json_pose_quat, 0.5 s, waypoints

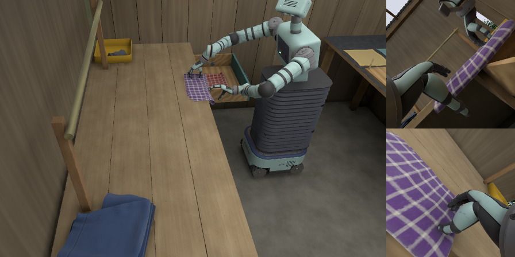R 666 -88 815, 0 1 -100, 100 4 0, 44, tips 13 11 105, 17 68 105, 3 68 105. L 568 88 788, 75 -10 -65, -65 8 -76, 81, tips 12 11 103, 18 -90 104, 3 -89 105. Base. Camera 989 1663 1893, -14 -74 -66, -99 15 4
{"right": {"position": [0.666, -0.088, 0.815], "rotation": [0.002, -0.693, -0.721, -0.003], "gripper": 0.044, "thumb": [0.013, 0.011, 0.105], "index": [0.017, 0.068, 0.105], "middle": [0.003, 0.068, 0.105]}, "left": {"position": [0.568, 0.088, 0.788], "rotation": [0.276, -0.600, 0.682, -0.313], "gripper": 0.081, "thumb": [0.012, 0.011, 0.103], "index": [0.018, -0.090, 0.104], "middle": [0.003, -0.089, 0.105]}, "base": [0.000, 0.000, 0.000]}

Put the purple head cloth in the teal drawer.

{"right": {"position": [0.666, -0.089, 0.811], "rotation": [0.003, -0.693, -0.721, -0.001], "gripper": 0.045, "thumb": [0.012, 0.011, 0.105], "middle": [0.003, 0.068, 0.106]}, "left": {"position": [0.609, 0.087, 0.787], "rotation": [0.287, -0.595, 0.675, -0.328], "index": [0.018, -0.089, 0.104]}}
